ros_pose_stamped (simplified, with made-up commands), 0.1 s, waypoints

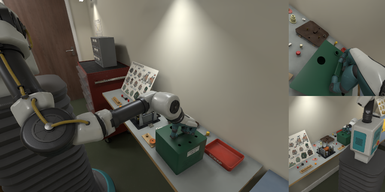R 448 -517 919, 0 1 -100, 98 -19 0, 24, tips 17 20 107, 16 74 108, 6 44 67, -9 40 59, -21 40 53. Base. Camera 46 -756 1333, 58 68 -44, 76 -65 -3
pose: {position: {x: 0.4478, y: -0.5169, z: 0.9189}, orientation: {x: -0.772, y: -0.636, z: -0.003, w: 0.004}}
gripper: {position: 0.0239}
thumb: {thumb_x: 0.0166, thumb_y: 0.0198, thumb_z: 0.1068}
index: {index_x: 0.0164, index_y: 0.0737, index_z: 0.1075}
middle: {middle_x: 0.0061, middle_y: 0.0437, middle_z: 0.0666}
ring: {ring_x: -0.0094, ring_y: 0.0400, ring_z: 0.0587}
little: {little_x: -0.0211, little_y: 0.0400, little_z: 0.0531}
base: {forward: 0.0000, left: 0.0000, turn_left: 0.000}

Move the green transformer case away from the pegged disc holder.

pose: {position: {x: 0.4488, y: -0.5169, z: 0.9521}, orientation: {x: -0.772, y: -0.636, z: -0.004, w: 0.002}}
gripper: {position: 0.0094}
thumb: {thumb_x: 0.0173, thumb_y: 0.0337, thumb_z: 0.1024}
index: {index_x: 0.0185, index_y: 0.0600, index_z: 0.1023}
middle: {middle_x: 0.0061, middle_y: 0.0437, middle_z: 0.0631}
ring: {ring_x: -0.0099, ring_y: 0.0411, ring_z: 0.0570}
little: {little_x: -0.0211, little_y: 0.0408, little_z: 0.0519}
base: {forward: -0.0001, left: -0.0007, turn_left: 0.000}
